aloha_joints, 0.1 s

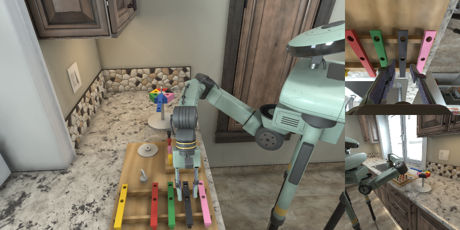R joints 2 113 -73 112 122 -74 168, 378 433 81, -22 30 -93, -80 -60 0, 36. Torso joints 603. Base. Camera 146 832 654, 49 -70 -52, -82 -57 -2
[0.031, 1.966, -1.277, 1.953, 2.128, -1.300, 2.925, 0.30, 0.603, 0.000, 0.000, 0.000]

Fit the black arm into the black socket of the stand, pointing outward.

[0.036, 1.951, -1.297, 1.979, 2.104, -1.278, 2.932, 0.30, 0.603, 0.000, 0.000, 0.000]
